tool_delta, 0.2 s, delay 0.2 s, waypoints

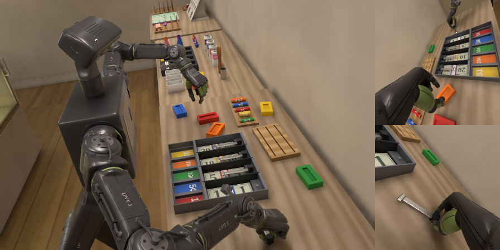R 144 822 637, 1 100 -1, 90 0 43, 5, tips 15 32 124, 16 59 126, 7 44 67, -9 40 59, -21 40 54. L -41 664 1252, 0 100 -1, -71 0 70, 14, tips 15 -26 124, 16 -68 125, 6 -43 74, -10 -41 66, -21 -39 60. Base. Camera 847, -7 53 84, 99 12 0

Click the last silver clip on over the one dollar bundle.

R501502449501500500495t502518494i503482493m500500495r500501498l500501498 L500500500500500500501t500500500i500500500m500499500l499500499 B500500500
